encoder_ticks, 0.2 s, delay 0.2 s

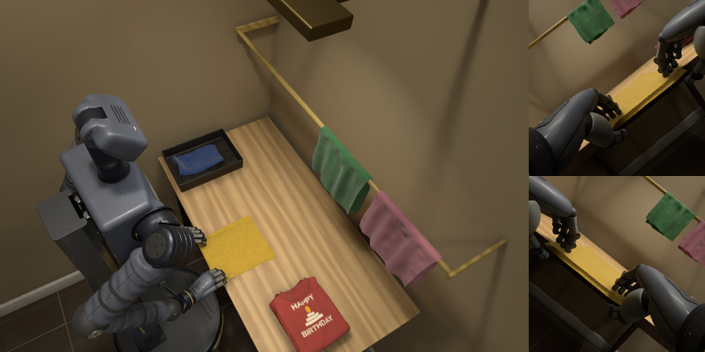R joints -55 -7 3 98 -22 34 14, 209 -169 800, 61 6 -79, 78 8 62, 29, tips 15 26 125, 21 69 125, 4 71 126, -13 69 122, -28 71 109. L joints -28 19 -55 93 -114 -40 115, 231 -12 801, 57 -23 -79, -73 29 -62, 29, tips 15 -25 124, 21 -69 125, 4 -69 125, -13 -69 122, -27 -71 109. Torso joints 837. Base. Camera -33 -696 2248, 38 45 -81, 80 -60 4
1427,1971,2079,3159,1796,2429,2203,29,15,26,125,21,69,125,4,71,126,-13,69,122,-28,71,109,1734,2263,1420,3102,756,1592,3360,29,15,-25,124,21,-69,125,4,-69,125,-13,-69,122,-27,-71,109,837,0,0,2048

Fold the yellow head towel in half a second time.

1422,1991,2059,3172,1840,2408,2171,20,15,31,125,21,65,125,4,68,125,-13,62,122,-28,64,109,1731,2261,1425,3113,763,1600,3346,17,15,-31,124,21,-62,125,4,-64,125,-13,-62,122,-27,-64,109,836,0,0,2048
